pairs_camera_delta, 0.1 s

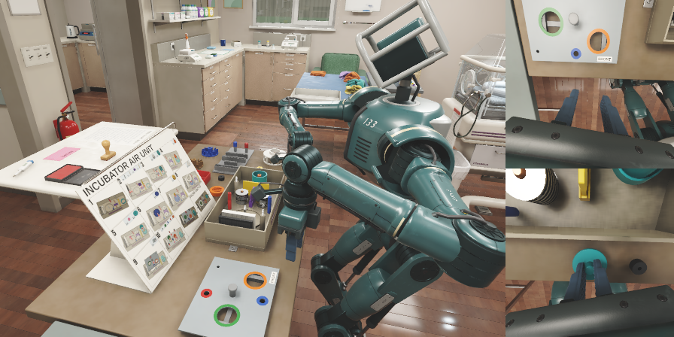R 155 95 1145, -1 89 45, -2 -45 89, 14. L 92 176 710, -1 89 46, 42 -41 81, 37. Base. Camera 630, 2 -89 -45

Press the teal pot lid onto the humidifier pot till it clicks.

R: position x=-7 y=-43 z=-16 grip=-14 | L: position x=+0 y=+0 z=+0 | base forward=+0 left=+0 turn_left=+0.0
